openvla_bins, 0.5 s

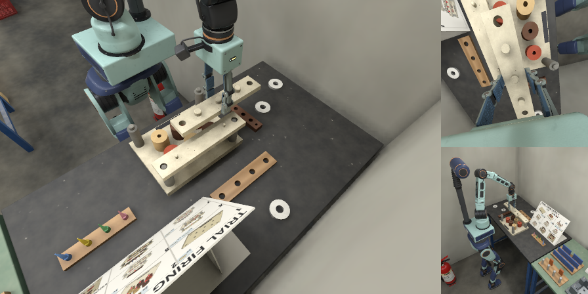R -7 -129 620, -1 55 83, -65 -64 42, 55. Base. Camera 628, 3 -54 -84

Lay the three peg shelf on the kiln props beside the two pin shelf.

37 114 141 127 128 129 84 128 128 128
